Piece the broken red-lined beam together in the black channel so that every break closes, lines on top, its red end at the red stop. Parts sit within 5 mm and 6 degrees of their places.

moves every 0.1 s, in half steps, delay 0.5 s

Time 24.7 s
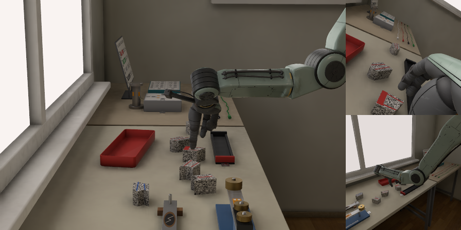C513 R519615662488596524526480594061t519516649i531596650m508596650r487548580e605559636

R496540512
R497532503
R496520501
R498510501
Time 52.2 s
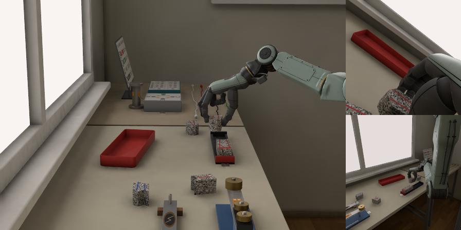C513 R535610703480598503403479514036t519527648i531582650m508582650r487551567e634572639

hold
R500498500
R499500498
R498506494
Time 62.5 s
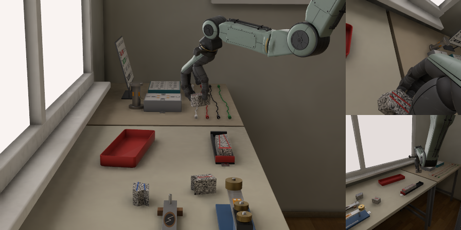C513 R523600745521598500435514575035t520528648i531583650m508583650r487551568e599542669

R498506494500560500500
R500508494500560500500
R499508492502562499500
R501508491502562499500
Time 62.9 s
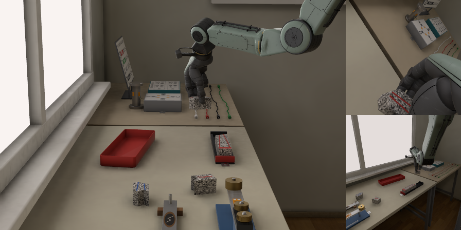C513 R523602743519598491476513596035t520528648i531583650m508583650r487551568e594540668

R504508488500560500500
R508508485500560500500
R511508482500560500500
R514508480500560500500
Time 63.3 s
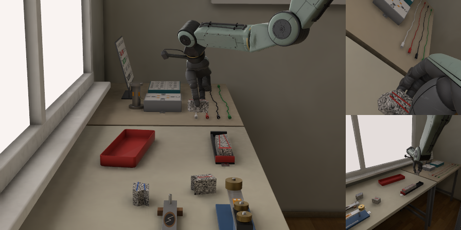C513 R523604741512598485523513597035t520528648i531583650m508583650r487551568e585534671

R519510476499562498500
R524510471499562498500
R528510465498560501500
R535512461498558501500
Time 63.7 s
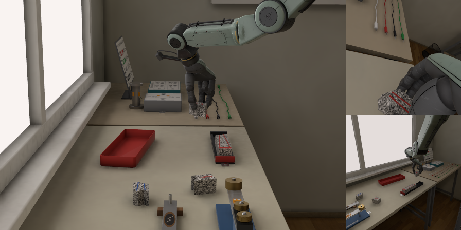C513 R523607738504598482564512576035t520528648i531583650m508583650r487551568e576525676

R545512457497548499500
R550510454498538501500
R548518454496528501500
R541530459496520501500
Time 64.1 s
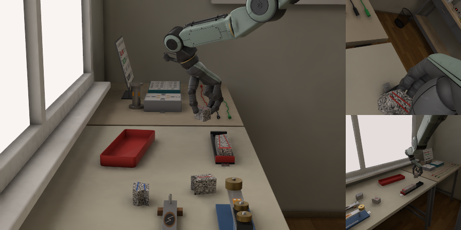C513 R527609732495598482592511538035t520528648i531583650m508583650r487551568e570518681

R527534474497510499500
R511530490
R502518499500500500500
R500506500
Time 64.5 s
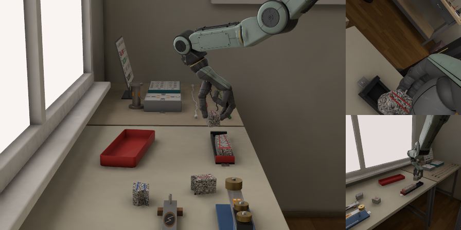C513 R537612723489598484599512505035t520528648i531583650m508583650r487551568e578526678

hold
hold
R499500498
R499508496498502501500
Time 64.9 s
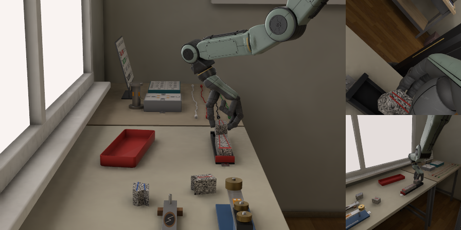C513 R541619718488598484599512498035t520528648i531583650m508583650r487551568e583531675

R497514492
R499518492
R500520494
R501518496
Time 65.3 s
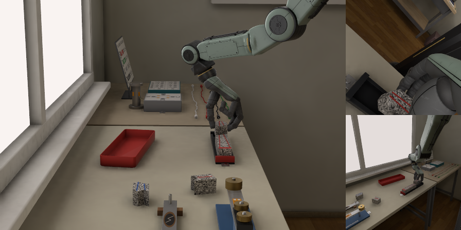C513 R542619718488598484599512498035t520528648i531583650m508583650r487551568e583531675

R499512498
R499508498
R501504496
hold
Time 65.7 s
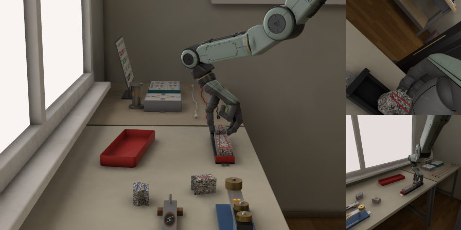C513 R541623716488598483599512497035t520528648i531583650m508583650r487551568e582531676

hold
R500500500
hold
hold
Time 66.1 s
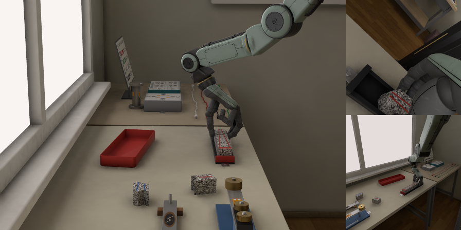C513 R541626716488598483599512497035t520528648i531583650m508583650r487551568e581529676

Rt501512498i499493499m500494499
R500498500t500504499i500498499m500498499
Rt500499500i500501500m500501500
R502496499
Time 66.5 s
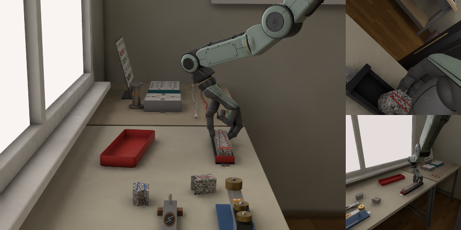C513 R541626716487598483599512497035t519528648i531583650m508583650r487551568e581529676

R500490500i500501500m500501500
R500484500t500499500i500501500m500501500
R499462498t500498500i500503500m500503500
R493442498500498500500t500493500i500507500m500507500r500499503
R460446499501488497500t500491500i500510500m500509500r500498507
R427460495504476494500m500508500r500497508
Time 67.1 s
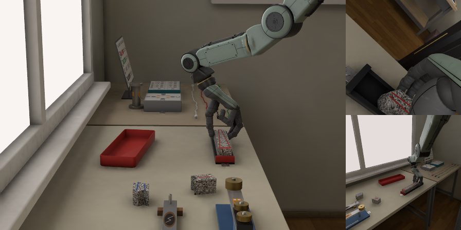C513 R541626716487598483599512497039t519526649i531584650m508584650r487551568e581530676

R414472476508464493500r500499507
R422480450511454494500r500499505
R440486428511450496500r500500503
R458490413511450496500
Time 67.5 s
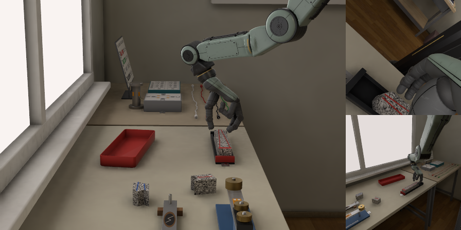C513 R541618716487598483599512498045t519524649i531588650m508588650r487551568e584533674

R474492403512452498500r500500501
R482496398511454501500
R492498397511456501500
R503498396511458501500
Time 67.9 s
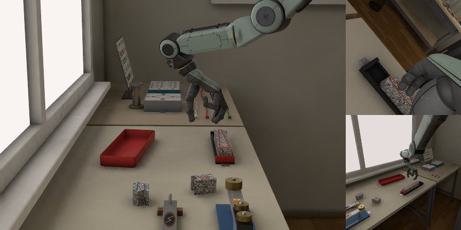C513 R524611710496599486597507524060t519517649i531595650m509596650r487549578e571525670

R511498395510458503500
R517498395510460503500
R522500396510460503500
R522502397508460504500
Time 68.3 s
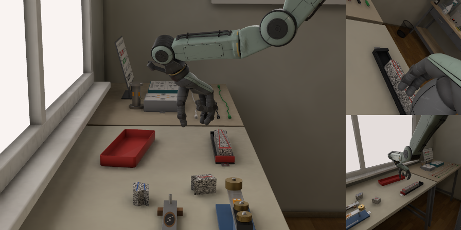C513 R518609690501600495581502558060t519516649i531595650m509596650r487548580e576534652

R524502397508460504500
R524502397508460504500
R525502399508460504500
R525502399506458506500
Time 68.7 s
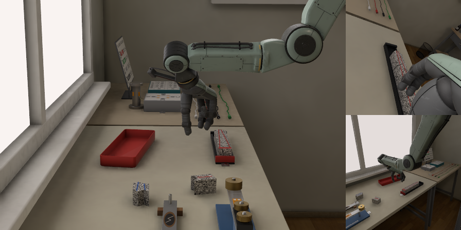C513 R519608667500600504558497581060t519516649i531595650m509596650r487548580e590543638

R521504400506456506500
R517506399506456506500
R512508399507456508500
R509512402507456508500
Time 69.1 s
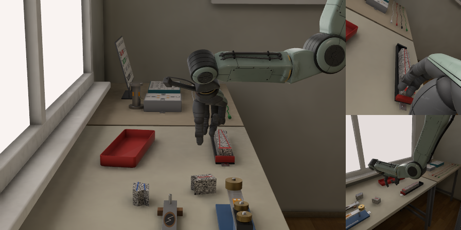C513 R524608644495599511531491595060t519516649i531595650m509596650r487548580e604548630

R504518412504468505500
R500520426501482504500
R496520451501492502500
R498518475498496501500
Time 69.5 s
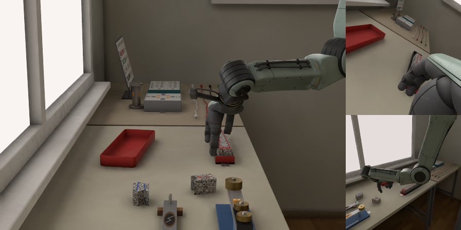C513 R528609625488598514503486599060t519516649i531595650m509596650r487548580e615550627

R499510492
hold
hold
hold
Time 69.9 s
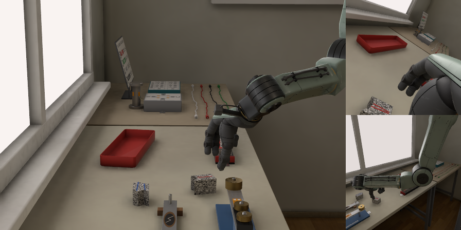C513 R530612603478596515476480595060t519516649i531595650m508596650r487548580e617550623

R492506507
R484514516
R477526527
R473538532
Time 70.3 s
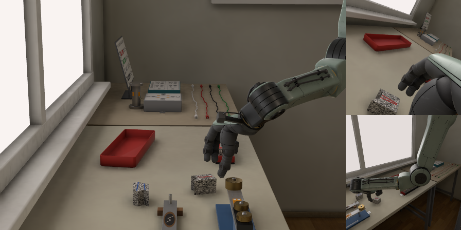C513 R530614599478596514474480594060t519516649i531595650m508596650r487548580e616549622

R479542524
R488540508
R496532499
R497522499
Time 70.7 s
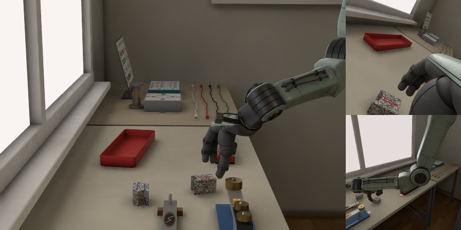C513 R528616601478597514474480595060t519516649i531595650m508596650r487548580e615549622

R500510500500500500500
R500502500
hold
hold
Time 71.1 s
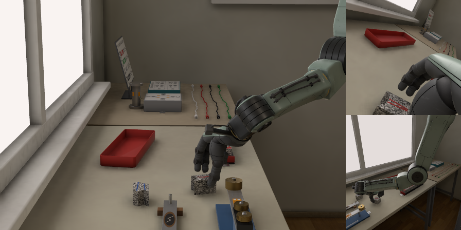C513 R523625606478597514474481595060t519516649i531595650m508596650r487548580e612549621

Rt500504500i500496500m500496500
Rt500507500i500493500m500492500
Rt500510500i500490500m500490500
Rt500511500i500489500m500489500
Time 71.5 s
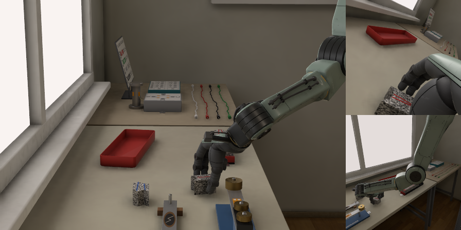C513 R523628606478597514474480595060t519516649i531595650m508596650r487548580e610548620

Rt500510500i500489500m500489500
Rt500510500i500499500m500498500
Rt501504499i499497499m499498498r500500499
Rt501510497i499494498m499495497r500500497
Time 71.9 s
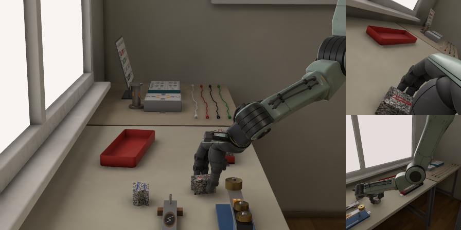C513 R523628606478597514474480595050t519521649i531590650m508590650r487548580e610548620

Rt501514496i498489497m499490496r500500496
Ri499491498m500492498r500500496
R500494500t501516497i499490498m500491498r500500497
R500484500r500500497
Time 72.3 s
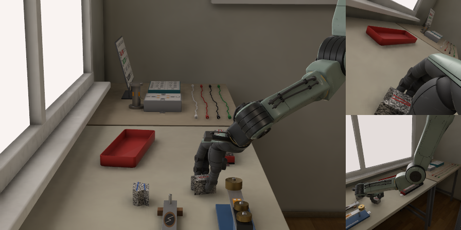C513 R523628606478597514474481595037t519528649i531584651m509584651r487548580e610548620

R500466500r500500497
R500448500
R500446500t502518496i499492498m500493498r500501497
R500460500
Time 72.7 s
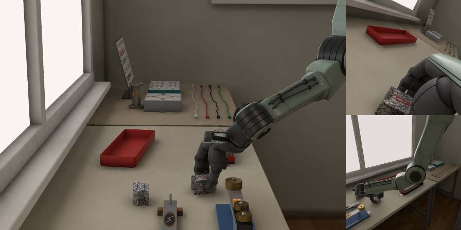C513 R523628606478597514474481595036t519528648i531583650m508583650r487548575e610548620

R500478500r500501497
R500492500
Rr500501498
hold
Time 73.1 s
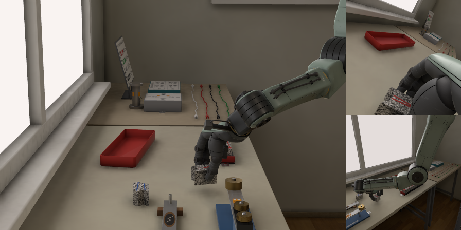C513 R523619606478597514474481595035t519527649i531581650m508582650r487548572e613549622

Rr500502499
R501494502
R501484508
R500474525499498498500
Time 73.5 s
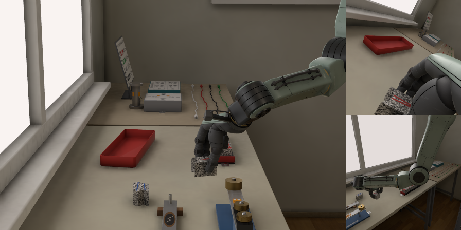C513 R523615606478597514474480595035t519527649i531581650m508582650r487550568e614549622

R498470551497494497500
R499470577497486497500
R502474592497476497500
R504480598497472497500
R505484602499470498500
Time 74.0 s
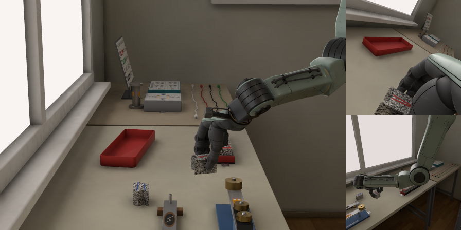C513 R523613607478597514474481594035t519527649i531581650m508582650r487552567e614549623

R506488597500472500500
R508492592500474500500
R508494586500474500500
R509496582500476500500
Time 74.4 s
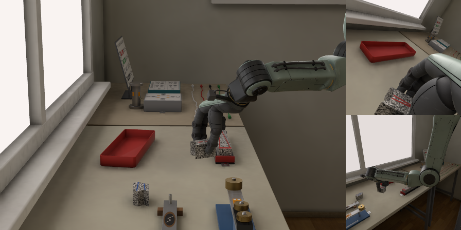C513 R523607624480598508460485591035t519527649i531581650m508582650r487552567e624552633

R508496580500478500500
R509496577500478500500
R511498575501478502500
R510498573503478501500
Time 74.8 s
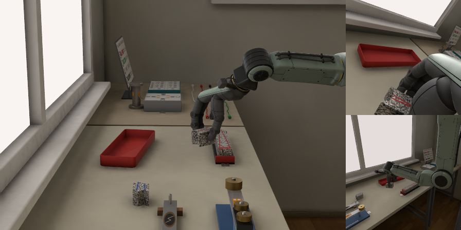C513 R524605645481598502442487580035t519527649i531581650m508582650r487552567e639552640

R512498572502478499500
R512498574501480502500
R512502572501480502500
R514502571502478499500
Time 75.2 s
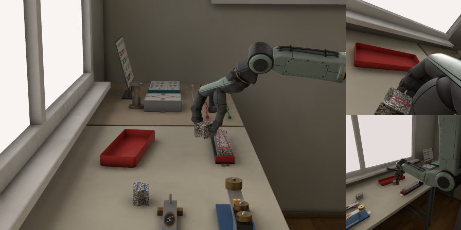C513 R526604662482598498428488568035t519527649i531581650m508582650r487552567e647552638

R514500573502478499500
R518502576500476500500
R518504578501474502500
R519504587501472502500
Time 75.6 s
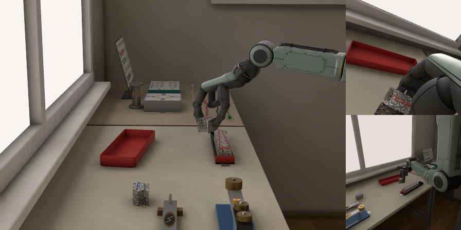C513 R529605678482598495418488556035t519527649i531581650m508582650r487552567e646552634

R521506592501470502500
R521508594501470502500
R523512593500470500500
R525516591500472500500
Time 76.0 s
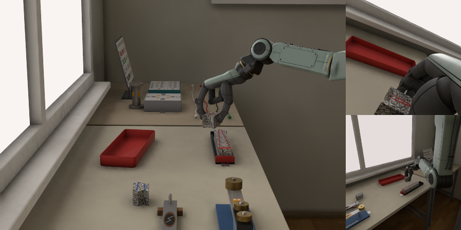C513 R532605695483598491409487540035t519527649i531581650m508582650r487552567e638552635

R523522585499476503500
R518534566499484503500
R510544543
R505542520502498499500
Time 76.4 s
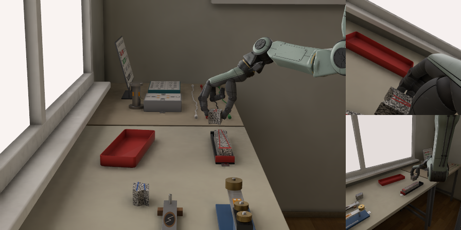C513 R536607715483598487403485518035t519527649i531581650m508582650r487552567e627552648

R502530506
R502516499
hold
hold
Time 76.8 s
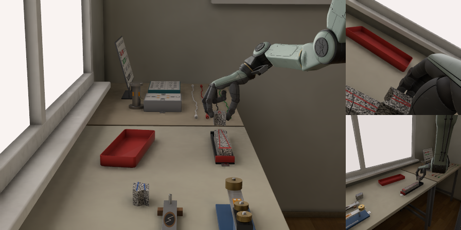C513 R541614731483597483401483503035t519527649i531581650m508582650r487552567e619547668

hold
R497504492
R497508484
R499516485497500499500
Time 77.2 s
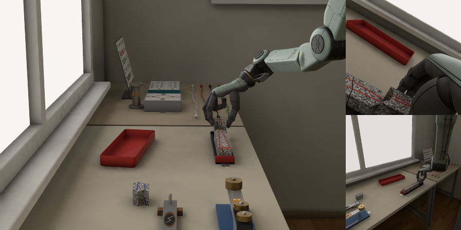C513 R541620733483597484401484503035t519527649i531581650m508582650r487552567e617545673

R499520492
R499520498
R500518500
R500512500
R502506499
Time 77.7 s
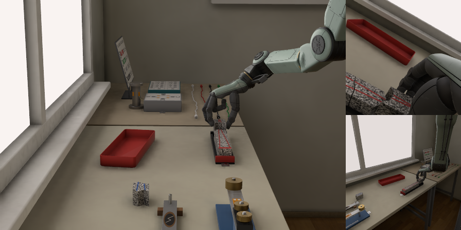C513 R541621731484597484401484503035t519527649i531581650m508582650r487552567e617546671

R502502499
hold
hold
Rt500509498i500496499m500497499
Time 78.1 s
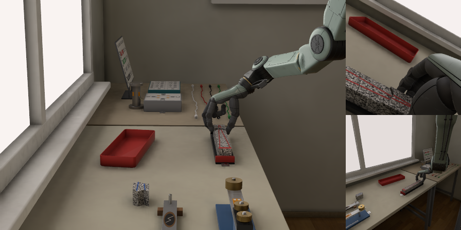C513 R541626730484597483401484503035t519527649i531581650m508582650r487552567e616545673

Rt499500500i500499500m500499500
R500498500t500499500i500501500m500501500
R500496500
R499490498t501500500i500501500m500501500
R499478498t500499500i500501500m500501500
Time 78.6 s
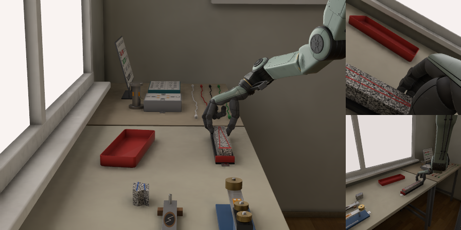C513 R541626730484597483401484503035t519527649i531582650m508582650r487552567e616545673

R501454497t500496500i500505500m500505500r500500501
R505434496t500492500i500509500m500509500r500498505
R519426487t500491500i500511500m500511500r500497508
R533426474t500495500r500497508
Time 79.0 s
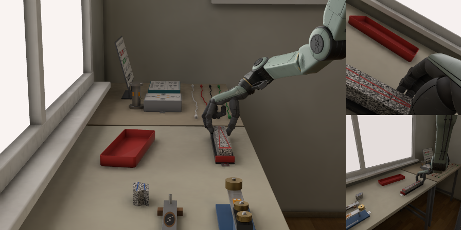C513 R541626730484597483401484503039t519525649i531583650m509583650r487552567e616545673

R542434467r500499506
R543446464r500500504
R535464473t500501500r500500503
R523478482
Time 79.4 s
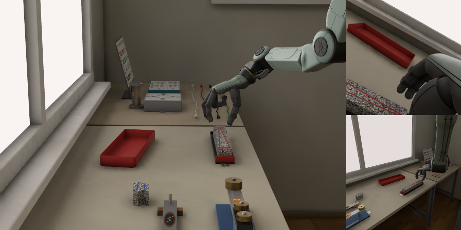C513 R542614730484597483401484503052t519519649i531590650m509590650r487550571e618547669

R510490492
R504498499
hold
R500500500500500500500
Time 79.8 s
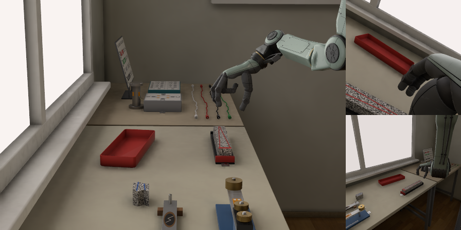C513 R550601723484597484401484503060t519516649i531595650m509596650r487549578e624550659

hold
hold
hold
hold
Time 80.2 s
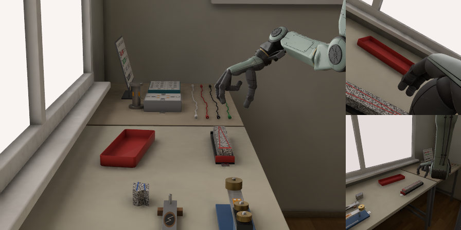C513 R553599721484597483401484503060t519517649i531595650m509596650r487548580e626551656

hold
hold
hold
hold
